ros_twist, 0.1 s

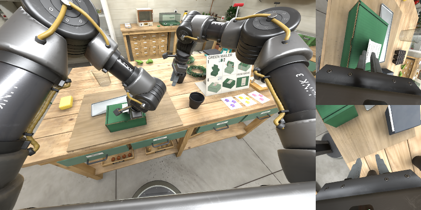R 652 -136 211, 0 21 -98, 100 1 0, 41. L 508 122 139, 46 43 -78, 81 16 56, 14. Base. Camera 129 -6 580, 67 -5 -74, -7 -100 0

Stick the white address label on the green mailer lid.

right_twist: {linear: {x: 0.000, y: 0.000, z: 0.000}, angular: {x: 0.00, y: 0.00, z: 0.00}}
right_gripper: {position: 0.041}
left_twist: {linear: {x: -0.013, y: -0.020, z: 0.028}, angular: {x: 0.00, y: 0.00, z: 0.00}}
left_gripper: {position: 0.014}
cmd_vel: {linear: {x: 0.000, y: 0.000}, angular: {z: 0.00}}
